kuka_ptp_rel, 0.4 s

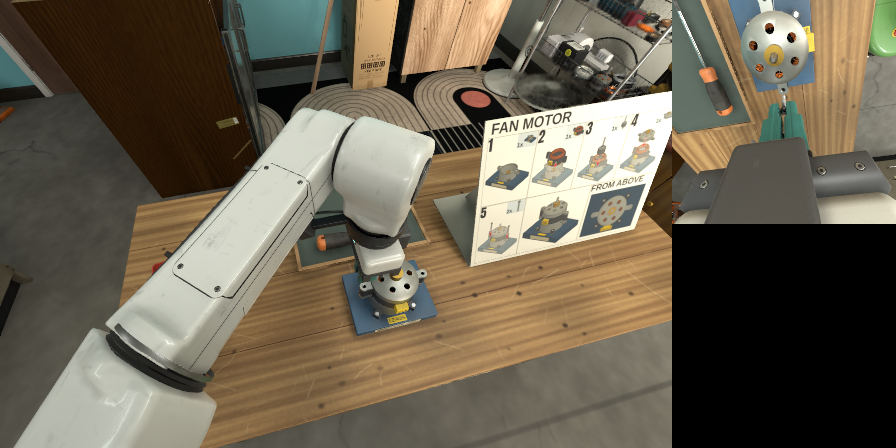R joints -74 74 93 115 -75 -94 47, 696 95 157, 0 0 -100, -100 -3 0, 8. Torso joints 487. Base. Head -12 56. Camera 512 181 577, 55 -11 -83, -20 -98 0

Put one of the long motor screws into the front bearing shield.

PTP_REL {A1 -0.23, A2 -0.33, A3 0.49, A4 0.04, A5 0.49, A6 0.28, A7 0.09}
GRIP(0.0)
